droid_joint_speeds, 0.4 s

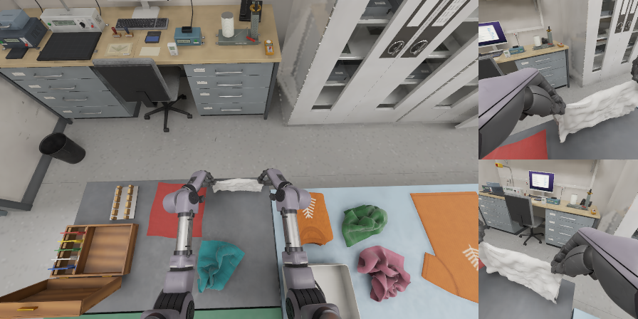R joints -3 -8 92 27 -47 -7, 484 -110 950, 9 50 -86, 99 2 12, 0, tips 15 42 126, 21 51 126, 5 52 126, -12 43 56, -28 40 51. L joints -2 -8 91 28 -47 -8, 485 110 948, 9 -50 -86, -99 4 -12, 0, tips 13 -41 126, 20 -48 125, 5 -50 126, -12 -43 56, -28 -40 51. Torso joints 687. Base. Camera 220 -2 1777, 41 -1 -91, -3 -100 0

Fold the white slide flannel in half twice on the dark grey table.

[-0.16, -0.02, -0.02, 0.05, 0.22, -0.15, 1.00, 0.000, 0.000, 0.000, 0.000, 0.000, 0.000, 0.000, 0.000, 0.000, 0.000, 0.000, 0.000, 0.000, 0.000, 0.000, -0.16, 0.00, -0.02, 0.09, 0.20, -0.16, 1.00, 0.000, 0.000, 0.000, 0.000, 0.000, 0.000, 0.000, 0.000, 0.000, 0.000, 0.000, 0.000, 0.000, 0.000, 0.000, 0.000, 0.000, 0.000, 0.000]
